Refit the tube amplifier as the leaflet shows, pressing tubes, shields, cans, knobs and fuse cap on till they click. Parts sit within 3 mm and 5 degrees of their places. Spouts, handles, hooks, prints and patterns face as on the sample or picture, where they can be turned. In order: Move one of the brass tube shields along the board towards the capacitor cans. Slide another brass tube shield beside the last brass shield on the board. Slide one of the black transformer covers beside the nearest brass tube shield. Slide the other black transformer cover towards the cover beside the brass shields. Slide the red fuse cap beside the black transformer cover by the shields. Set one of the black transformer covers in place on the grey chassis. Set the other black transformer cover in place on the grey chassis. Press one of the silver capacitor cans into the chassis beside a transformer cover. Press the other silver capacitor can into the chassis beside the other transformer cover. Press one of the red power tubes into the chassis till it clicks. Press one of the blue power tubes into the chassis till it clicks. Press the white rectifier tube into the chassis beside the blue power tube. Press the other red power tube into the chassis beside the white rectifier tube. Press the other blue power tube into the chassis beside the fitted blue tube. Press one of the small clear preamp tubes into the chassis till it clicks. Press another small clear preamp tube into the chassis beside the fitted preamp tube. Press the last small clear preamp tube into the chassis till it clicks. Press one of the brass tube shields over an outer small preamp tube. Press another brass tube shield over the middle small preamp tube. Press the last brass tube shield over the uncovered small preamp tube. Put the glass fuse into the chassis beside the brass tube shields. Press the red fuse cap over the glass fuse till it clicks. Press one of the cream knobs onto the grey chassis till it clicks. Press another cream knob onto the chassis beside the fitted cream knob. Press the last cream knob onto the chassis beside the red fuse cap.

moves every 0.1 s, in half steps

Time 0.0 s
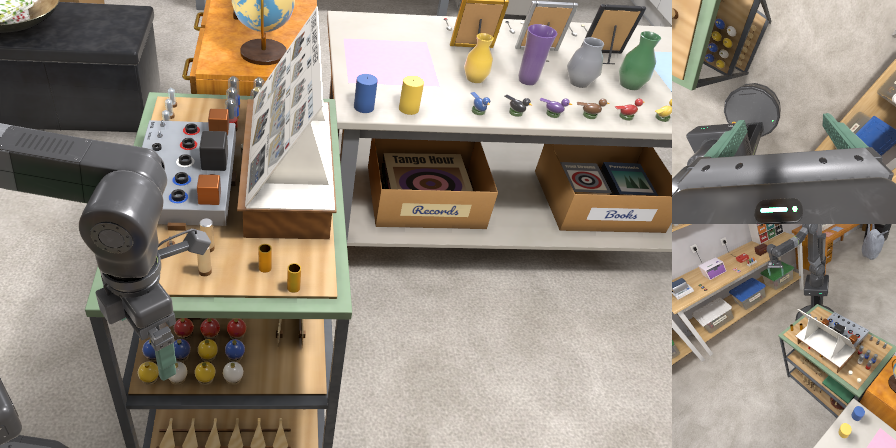C542 R452686390500600500562500422110e365606413

R498498501
B500498501
B501494504
B503488508
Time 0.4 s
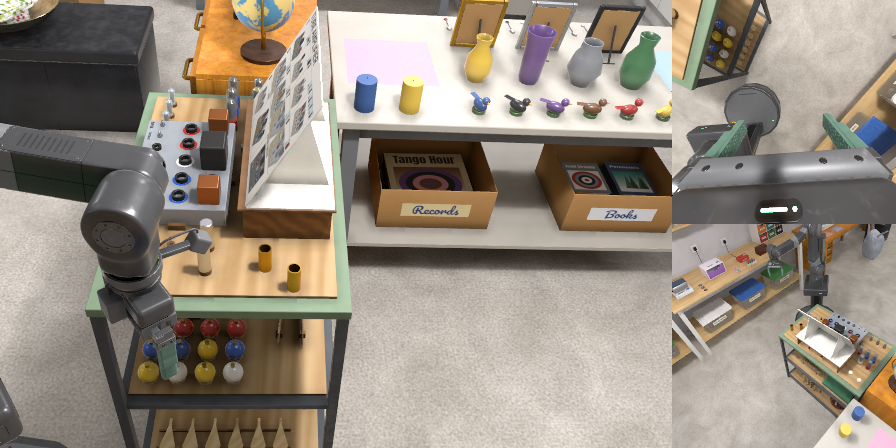C542 R453686390500600500563500422110e365606412

B505481513
B506475517
B507470521
B509464524
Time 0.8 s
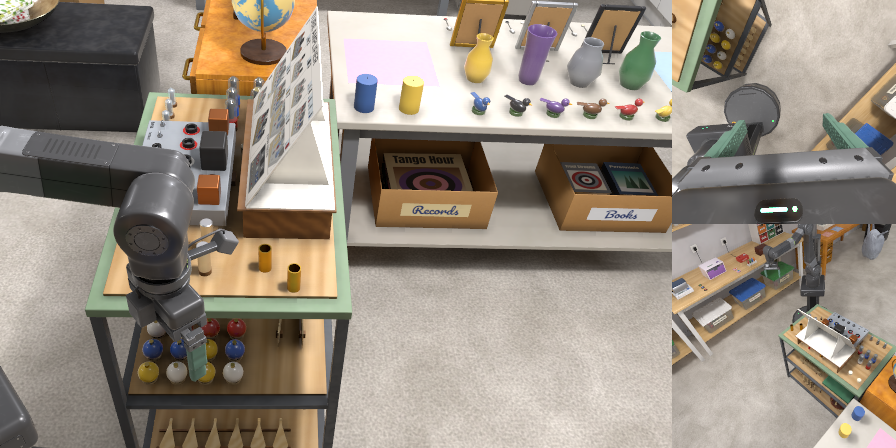C542 R463686390500600500567500426110e373606408

B510459528
B512454531
B513449534
B514445537
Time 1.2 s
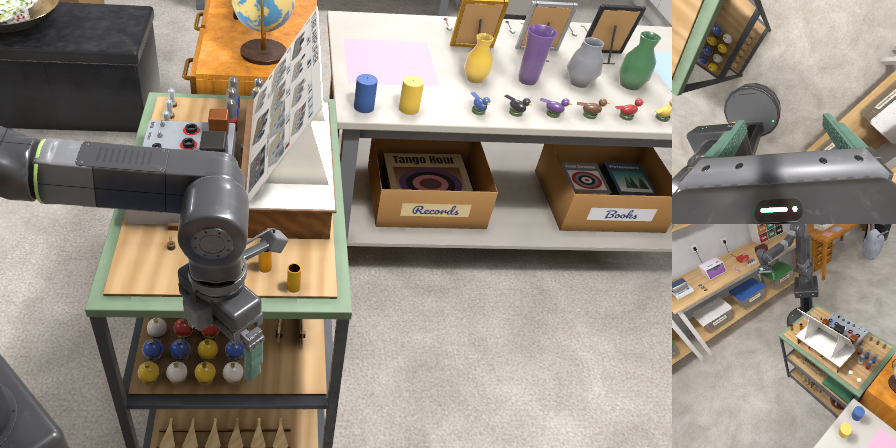C542 R481686390500600500574500432110e389606400

B515441540
B516438543
B517435545
B518432546
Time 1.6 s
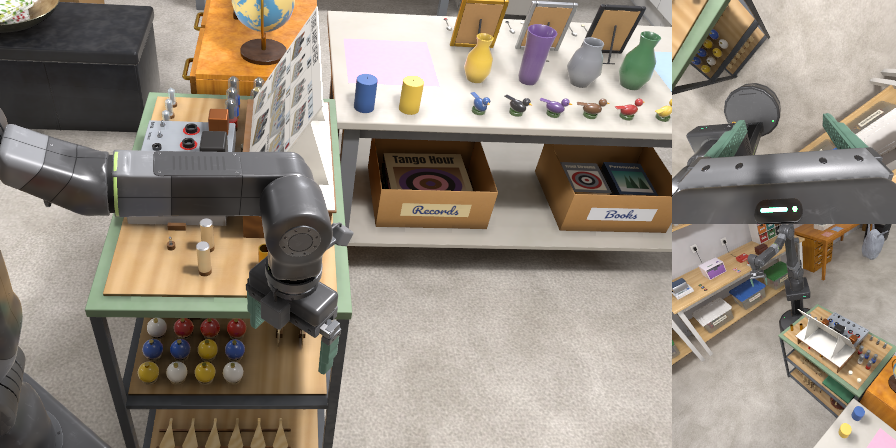C542 R501686393500600500581500441110e411606391

B519430547
B519429549
B520428550
B520427550
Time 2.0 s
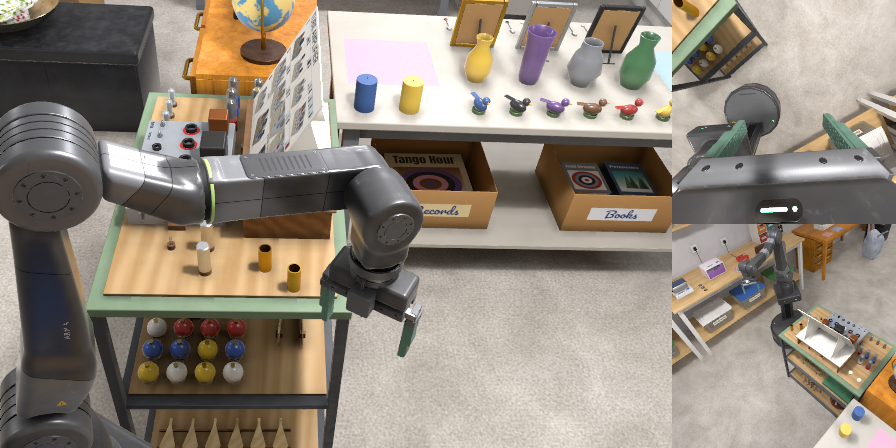C542 R527686400500600500588500453110e438606385

B520427549
B519428549
B519430548
B518431547
